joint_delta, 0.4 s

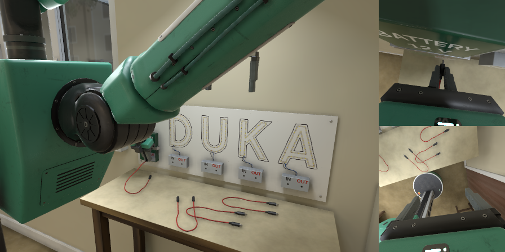R joints 0 123 29 124 -47 92 -137, 371 -338 490, 0 0 -100, 0 -100 0, 110. L joints 98 36 -126 107 -122 56 -88, 623 192 100, 42 5 -91, 11 -99 0, 11. Torso joints 738. Camera -210 -586 532, 82 52 -23, 54 -84 0

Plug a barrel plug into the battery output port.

R498501500499500499499500 L497493503472515490477489
